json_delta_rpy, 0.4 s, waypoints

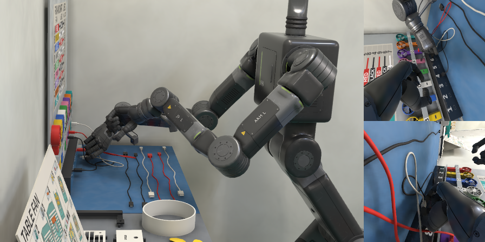R 641 -219 22, 76 3 -64, -4 100 0, 5, tips 17 33 107, 18 61 109, 6 46 62, -10 43 55, -22 42 50. L 559 -45 144, 72 26 -65, -34 94 0, 12, tips 17 -28 106, 17 -66 108, 7 -43 74, -10 -40 66, -22 -39 60. Base. Camera 582 1598 601, -15 -96 -23, -99 14 6

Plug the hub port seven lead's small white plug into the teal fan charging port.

{"right": {"position": {"x": 5.0, "y": 0.9, "z": 1.0}, "grip": 0.00, "thumb": {"thumb_x": 1.2, "thumb_y": 12.0, "thumb_z": -5.4}, "index": {"index_x": 2.2, "index_y": -12.0, "index_z": -6.3}, "middle": {"middle_x": 0.0, "middle_y": 0.0, "middle_z": 1.0}, "ring": {"ring_x": -0.2, "ring_y": 0.1, "ring_z": 0.6}, "little": {"little_x": 0.4, "little_y": 0.1, "little_z": 0.0}}, "left": {"position": {"x": 0.2, "y": 0.2, "z": 0.0}, "thumb": {"thumb_x": 0.0, "thumb_y": -0.2, "thumb_z": -0.1}, "index": {"index_x": -0.1, "index_y": 0.2, "index_z": 0.0}, "middle": {"middle_x": -0.8, "middle_y": -0.3, "middle_z": -0.4}, "ring": {"ring_x": 0.0, "ring_y": -0.2, "ring_z": -0.2}, "little": {"little_x": 0.2, "little_y": -0.1, "little_z": -0.4}}}
